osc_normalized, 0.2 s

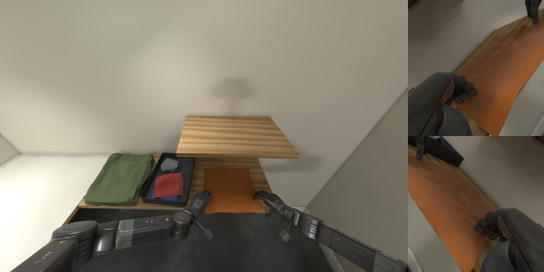R 440 -293 8, 34 20 -92, 79 46 40, 79, tips 15 0 124, 21 94 125, 4 93 126, -13 94 122, -27 92 108. L 442 -15 9, 35 -19 -92, -80 46 -40, 78, tips 15 0 125, 21 -93 125, 4 -93 125, -12 -94 122, -28 -95 107. Base. Head 0 35. Camera 80 -2 707, 81 0 -58, 0 -100 0

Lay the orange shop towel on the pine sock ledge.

[-0.087, -0.012, -0.016, 0.067, -0.121, 0.000, -0.64, 0.000, 0.000, 0.000, 0.000, 0.000, 0.000, 0.000, 0.000, 0.000, 0.000, 0.000, 0.000, 0.000, 0.000, 0.000, -0.083, 0.002, -0.015, -0.072, -0.122, 0.000, -0.63, 0.000, 0.000, 0.000, 0.000, 0.000, 0.000, 0.000, 0.000, 0.000, 0.000, 0.000, 0.000, 0.000, 0.000, 0.000, 0.000, 0.000, 0.000, 0.000, 0.000]
